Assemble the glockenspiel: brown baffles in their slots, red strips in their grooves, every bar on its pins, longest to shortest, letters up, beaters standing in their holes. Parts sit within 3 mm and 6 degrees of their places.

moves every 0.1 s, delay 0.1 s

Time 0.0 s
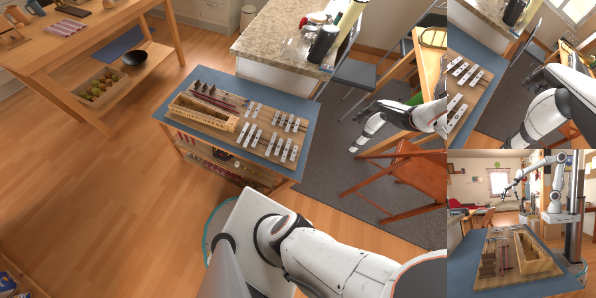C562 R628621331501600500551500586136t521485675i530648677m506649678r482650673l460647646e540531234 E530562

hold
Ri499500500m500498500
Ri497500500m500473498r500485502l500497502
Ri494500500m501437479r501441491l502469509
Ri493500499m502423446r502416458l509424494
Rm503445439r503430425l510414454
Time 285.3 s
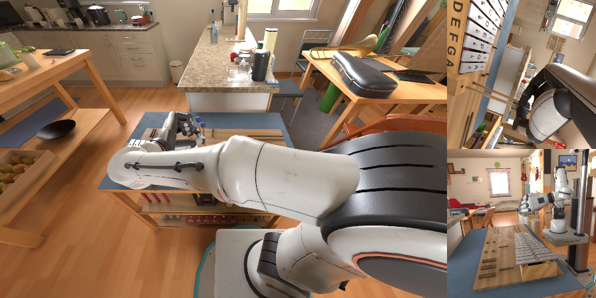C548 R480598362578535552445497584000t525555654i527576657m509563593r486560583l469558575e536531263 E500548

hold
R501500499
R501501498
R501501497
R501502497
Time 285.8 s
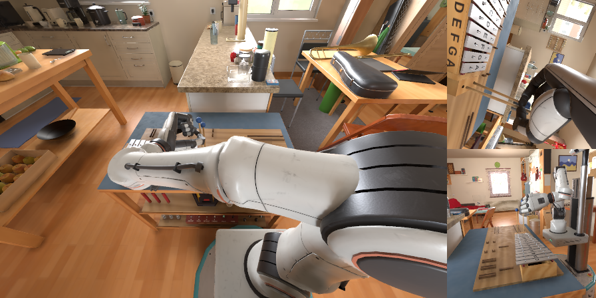C548 R480598361578535552445497584000t525555654i527576657m509563594r486559584l470557576e536531263 E500548

R501502498
R501502500
R501502501
R502502502
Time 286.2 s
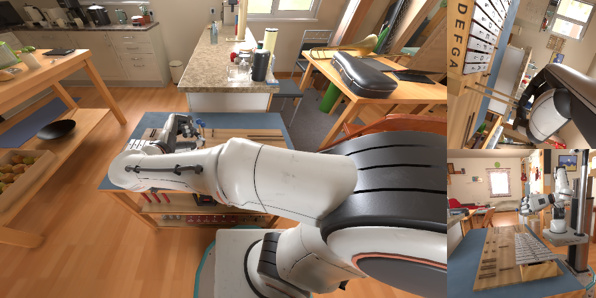C548 R480600361578535552445497584000t525555654i527576657m509563594r486559584l470557576e536531263 E500548

R503502502
R502501502
R502501502
R502502503
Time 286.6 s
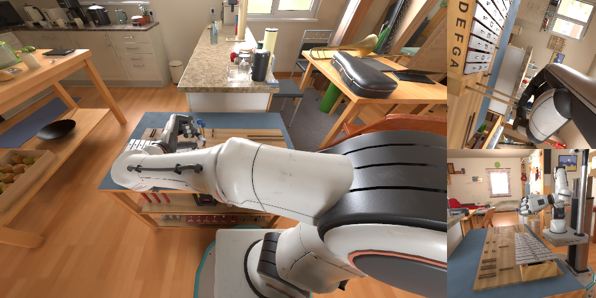C548 R480601362578535552445497584000t525555654i527576657m509563594r486559584l470557576e536531263 E500548

R502502502
R502502501
R501502499
R500503499
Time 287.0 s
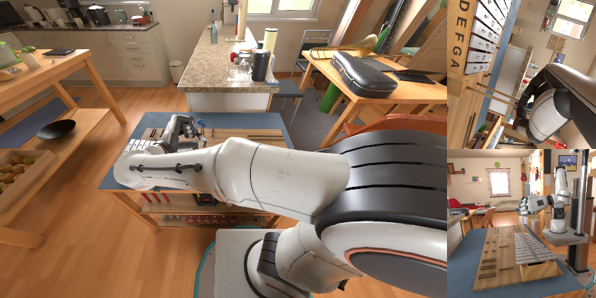C548 R481602362578535552446497584000t525555654i527576657m509563594r486559584l470557576e535531263 E500548

R500504499501499499500
R500505498
R500505498
R500505499
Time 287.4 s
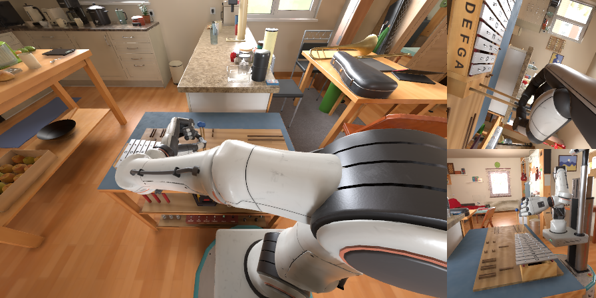C548 R480604362578534553445497583000t525555655i527576657m509563594r486559584l470557576e535531263 E500548

R500505500
R500505500
R501505500
R501505499
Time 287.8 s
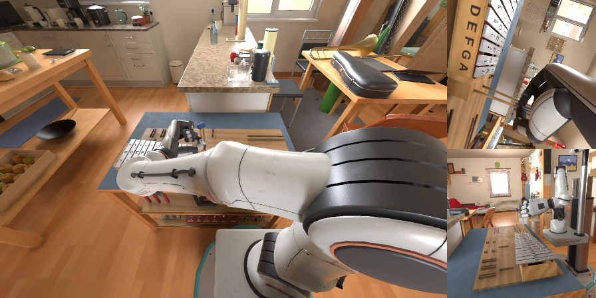C548 R480606362578534553445497583000t525555655i527576657m509563594r486559584l470557576e533531264 E500548

R501505499
R501505499501500499500
R501505499
R501505499502500500500
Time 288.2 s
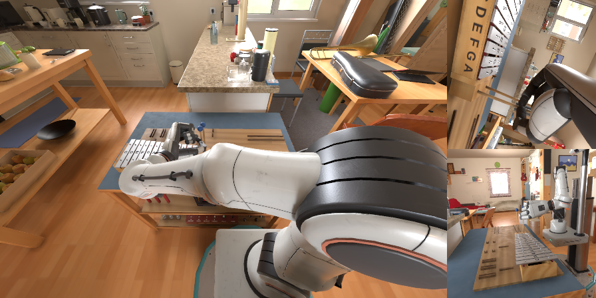C548 R480609361578533553445497583000t525555655i527576657m509563594r486559584l470557576e532531265 E500548

R501505499
R501505499501500500500
R501504499
R501503500
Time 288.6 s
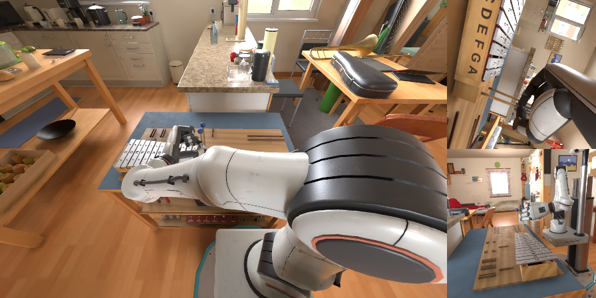C548 R480611361578532554445495583000t525555655i527576657m509563594r486559584l470557576e530531265 E500548

R501502500
hold
R501499500
hold
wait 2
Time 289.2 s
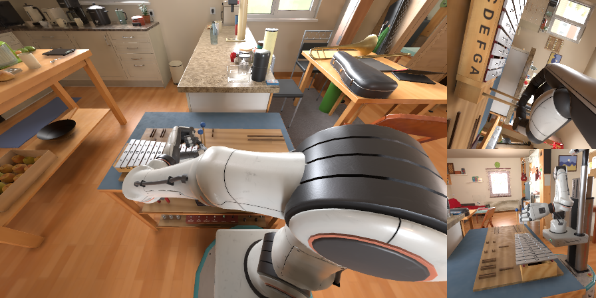C548 R480612361578532554445495583000t525555655i527576657m509563594r486559584l470557576e529531265 E500548

hold
hold
R500500499
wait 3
Rt501501499i500499499
Rt501500500i500499500
Rt500499500i500501500
Rt500498500i500502500
Rt500497500i500503500
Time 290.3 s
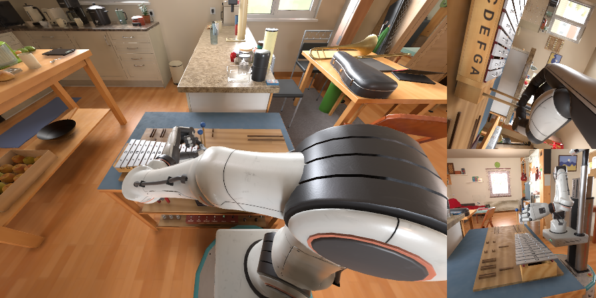C548 R480612361578532554445495583000t525555655i527577657m509563594r486559584l470557576e529531266 E500548

Rt500494500i499507500m500500503r500499503l500499502
Rt499492500i498509500r500497504l500499506
Rt499494500m499500508r500497505l500499505
Rm499500503r500498504l501499505
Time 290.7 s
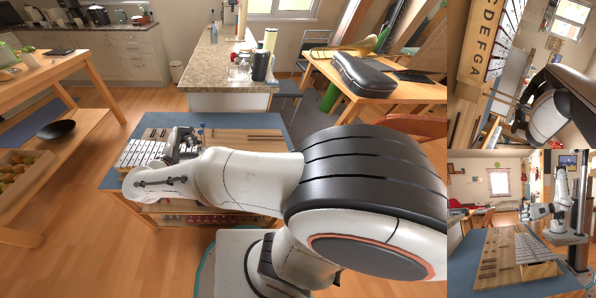C548 R480612361578532554445495583005t525547655i525585657m509562597r486557587l469556580e529531266 E500548

Rm500500503r500500503l501500502
Rm500500503r500500503l501500502
Rl500500502
Rm500500503r500501502
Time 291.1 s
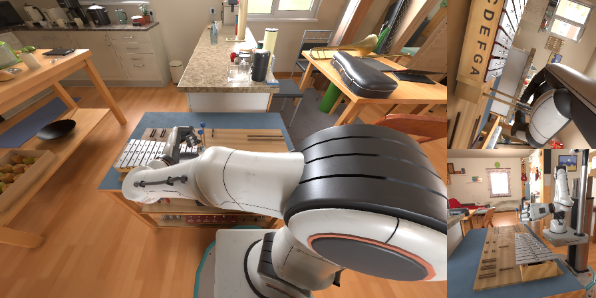C548 R480612361578532554445495583008t524546655i525588657m509562602r486556591l470556583e529531266 E500548

Rm500500503r500501502
R499499498
R497499496
R491498493
R485497489
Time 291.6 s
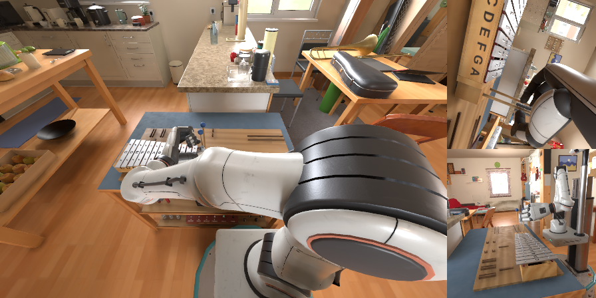C548 R479612360578532554445495583008t524546655i525588657m509562605r486557594l470556585e529532265 E500548

R482497487
R485498488
R490498493500501500500
hold
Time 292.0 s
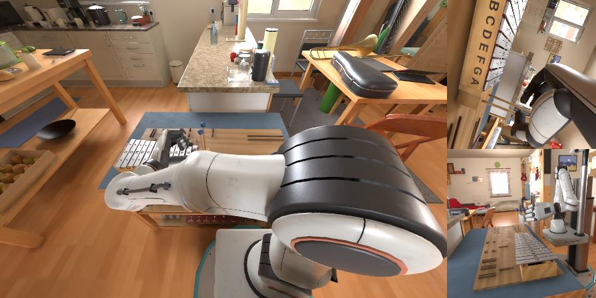C548 R472611355578532554445495583008t524546655i525588657m509562605r486557594l470556585e525532266 E500548

hold
R502500500
hold
R501495500500499501500t500495500i499505499
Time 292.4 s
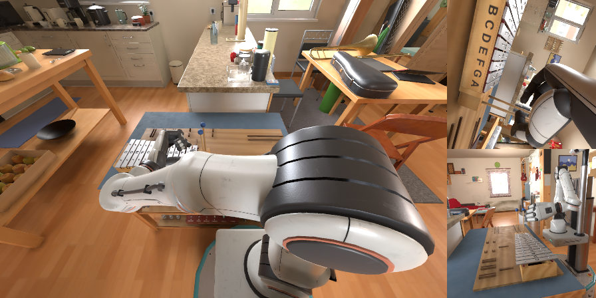C548 R470611354578532553445495584008t524546655i525588657m509562605r486557594l470556585e524532266 E500548

R502488501498497503500
R504477502496495506500
R505466503494492508500i500501500
R506459504492490510500
